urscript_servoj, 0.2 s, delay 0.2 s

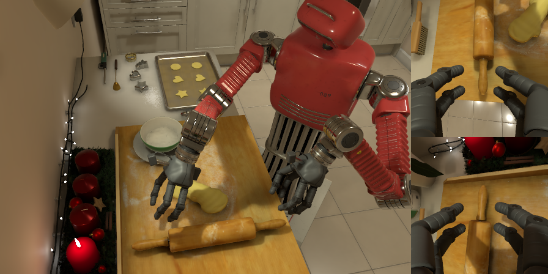R joints 92 1 -30 51 19 -88 156, 847 -130 145, 62 -3 -78, -56 -72 -42, 46, tips 19 -31 147, 18 31 146, -18 30 147, -18 -31 147. L joints 82 25 -37 106 55 -106 95, 640 118 152, 52 -24 -82, -69 -69 -24, 46, tips 18 31 147, 18 -31 147, -18 -31 147, -18 31 147. Torso joints 234. Camera 1186 181 899, -60 -35 -72, -55 83 6
servoj([1.6122, 0.0241, -0.5284, 0.8854, 0.3259, -1.5283, 2.7258]) # right
rq_move(163) # right
set_thumb([0.019, -0.031, 0.147]) # right
set_index([0.018, 0.031, 0.146]) # right
set_middle([-0.018, 0.030, 0.147]) # right
set_ring([-0.018, -0.031, 0.147]) # right
servoj([1.4225, 0.4428, -0.6537, 1.8475, 0.9541, -1.8490, 1.6525]) # left
rq_move(162) # left
set_thumb([0.018, 0.031, 0.147]) # left
set_index([0.018, -0.031, 0.147]) # left
set_middle([-0.018, -0.031, 0.147]) # left
set_ring([-0.018, 0.031, 0.147]) # left
set_torso([0.234])

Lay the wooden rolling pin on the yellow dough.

servoj([1.6100, -0.0150, -0.3981, 0.9836, 0.1985, -1.6102, 2.6763]) # right
rq_move(162) # right
set_index([0.018, 0.031, 0.147]) # right
set_middle([-0.018, 0.031, 0.147]) # right
servoj([1.4468, 0.4086, -0.5913, 1.8906, 0.9271, -1.9235, 1.6502]) # left
set_thumb([0.018, 0.030, 0.147]) # left
set_torso([0.194])
